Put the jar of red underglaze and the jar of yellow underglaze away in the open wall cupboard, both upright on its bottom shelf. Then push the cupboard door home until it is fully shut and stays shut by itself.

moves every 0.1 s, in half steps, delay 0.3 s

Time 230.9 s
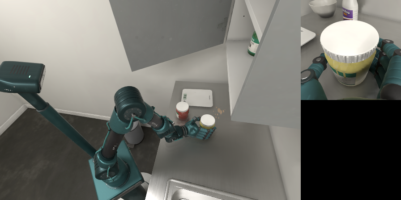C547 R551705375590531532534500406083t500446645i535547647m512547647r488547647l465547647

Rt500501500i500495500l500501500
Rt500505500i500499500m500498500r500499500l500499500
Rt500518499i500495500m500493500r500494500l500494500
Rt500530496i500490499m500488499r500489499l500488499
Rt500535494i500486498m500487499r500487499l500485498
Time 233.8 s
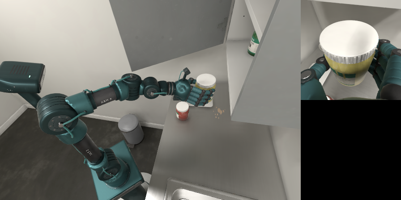C547 R540621375595531510510500401074t500452644i535541646m512544646r488544646l465544646

R485392501499512498500
R487406500499510498500
R488426500
R491446500502504499500
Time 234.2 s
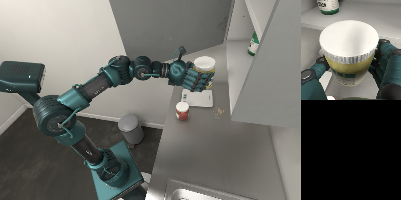C547 R536598375595531502503500400074t500452644i535541646m512544646r488544646l465544646

R496468500502504499500
R498486501
hold
hold
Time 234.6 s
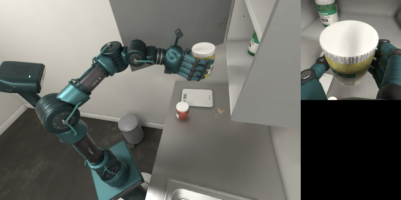C547 R534587374595531499499500400074t500452644i535541646m512544646r488544646l465544646

R504498500
R521498500
R544500501
R573500504
R593498504499502498500
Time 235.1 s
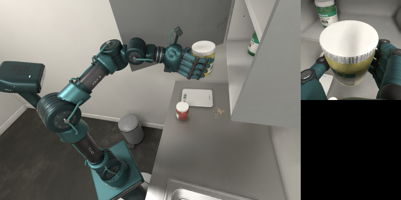C547 R535586374595531499499500400074t500452644i535541646m512544646r488544646l465544646

R606500506
R609500504
R609500504500502500500
R605500504
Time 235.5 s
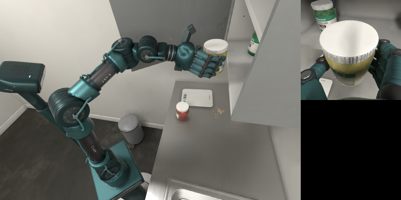C547 R550587375595531498498500400074t500452644i535541646m512544646r488544646l465544646

R591502505
R573506501
R542514502
R519518501
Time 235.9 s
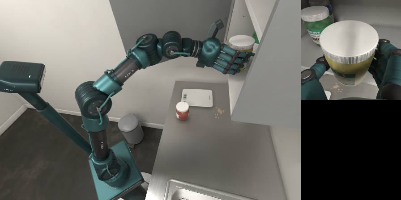C547 R571587376595532497497500400074t500452644i535541646m512544646r488544646l465544646

R503512501
R500504500
hold
hold
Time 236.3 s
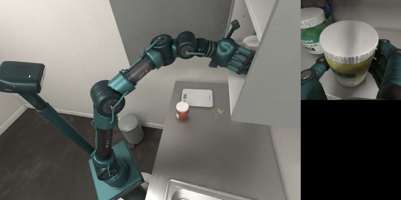C547 R580591376595531497497500400074t500452644i535541646m512544646r488544646l465544646

R500502500t500517499i500492500m500493500r500493500l500492500
R500500500t500501500i500499500m500500501r500500501l500500501
Rt500499500i500501500m500501500r500501500l500501500
hold
Rt500501500i500501500m500501500r500501500l500500499
Rt500501500m500501500r500501500l500501500
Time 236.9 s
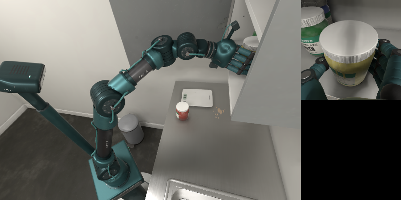C547 R580591377595531497497500400079t500449644i535543647m512546647r488546647l465545647

Rt500497500i500505500m500505500r500505500l500505500
Rt500493500i500512500m500508500r500508500l500510500
Rt500488500i500514500m500510500r500510500l500511500
Rt500492500r500508500
Rt500496500
Ri500501500
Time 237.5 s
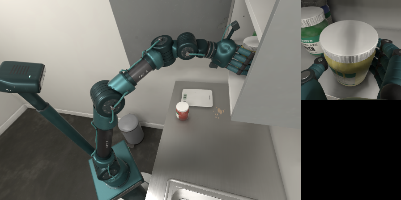C547 R579591376595531497497500400089t500445644i535551647m512552647r488552647l465552646

hold
R488498500
R466498500
R437496502501502502500
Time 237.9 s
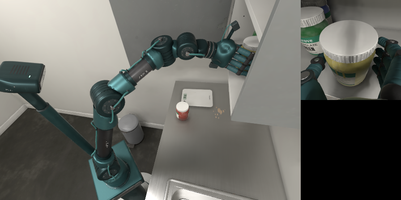C547 R579591376595531497497500400099t500440644i535558647m512557647r488558647l465558646

R412496505
R396498506500500504500
R390506507500498504500
R395526512499498507500i500501500m500501500l500501500
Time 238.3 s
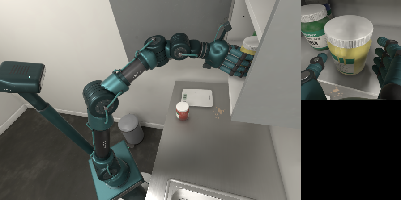C547 R569590377595531496496500400099t500440644i535558647m512557647r488558647l465558646

R401546515500496509500
R415568519500494509500t500499500m500502500r500501500l500501500
R429584520500492509500
R441596525500492509500t500498500i500501500r500502500l500501500
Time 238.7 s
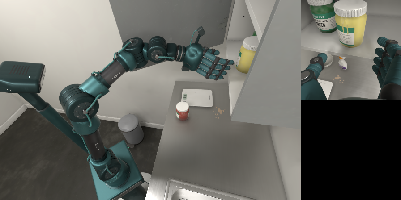C547 R548595379594535498498500400099t500440644i535558647m512558647r488558647l465558646

R446598527500492509500t500499500r500501500
R448598526499492510500t500498500i500501500m500501500r500501500l500502500
R450596525499492510500t500499500i500501500
R449598523499492510500t500499500i500501500m500502500r500501500
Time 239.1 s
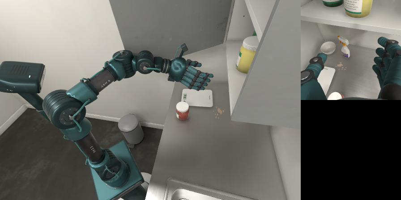C547 R535612384592539503503500400102t500439644i535559647m512559647r488559647l465559647

R450598525500492509500t500499500i500501500
R448598526500492509500i500502500r500502500l500501500
R448598526499490510500t500499500
R448598526499490510500t500499500m500501500l500502500
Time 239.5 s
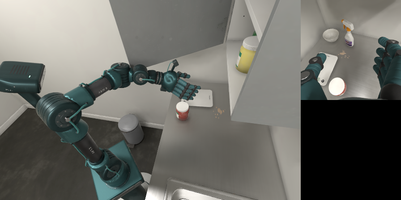C547 R524632389589544507508500400104t500438644i535560647m512561647r488560647l465560647

R450598525499492510500t500499500l500501500
R450598525499492510500t500498500i500501500m500501500r500501500l500501500
R449598523499492510500l500501500
R451592522499492507500i500501500m500501500r500501500
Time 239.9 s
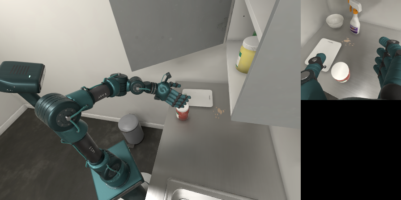C547 R514652394586550512514500401106t500437644i535561647m512561647r488561647l465562647

R457582521499492507500
R466564516498494505500
R476546511498496505500
R484530509
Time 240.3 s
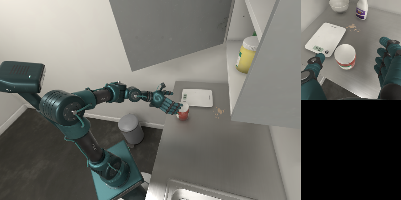C547 R504670399583554517520500402109t500435644i535562647m512562647r488562647l465562647

hold
hold
hold
R509518504502502495500t500501501
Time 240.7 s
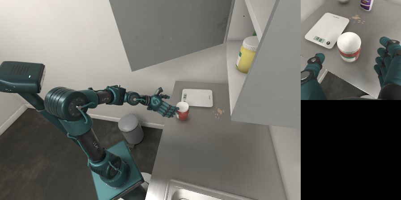C547 R501677400581556518521500402109t500435644i535562647m512562647r488562647l465562647

R520538507503504489500t500503501i500499500m500499500l500498500
R532562512504508482500i500501500m500501500r500501500l500499500
R539574513504510477500t500507501i500499500m500499500r500499500l500498500
R544582517503508476500t500501500r500500499
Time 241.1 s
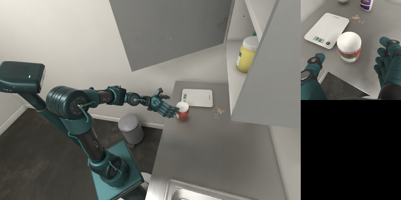C547 R502680401583553517520500402108t500435644i535562647m512562647r488562647l465562647

R547580515504508477500t500503500i500496500m500496500r500496500l500495500
R545570512503506480500i500496500r500496500l500495500
R541560509502504483500i500496500m500496500r500495500l500495500
R532544505500502488500t500502500i500496500m500496500r500496500l500495500
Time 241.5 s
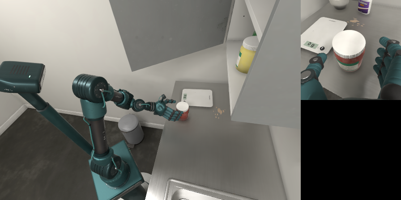C547 R511695404591540513514500401104t500439645i535561647m512561647r488561647l465560647

R525530504501502493500i500496500m500496500r500496500l500495500
R513514502t500502499i500496500m500496500r500495500l500495500
Rt500503499i500496500m500496500r500495500l500495500
Rt500503500i500496500m500496500r500495500l500495500
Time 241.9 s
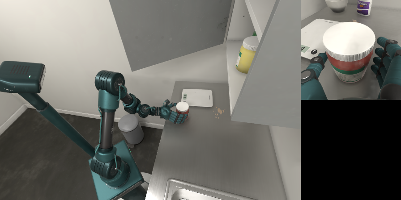C547 R518704405594532512512500401097t500441645i535556647m512556647r488556647l465553647

Rt500504500i500496500m500496500r500495500l500495500
Rt500504500i500496500m500496500r500495500l500495500
Rt500505500i500496500m500496500r500495500l500495500
Rt500505500i500495500m500496500r500495500l500495500
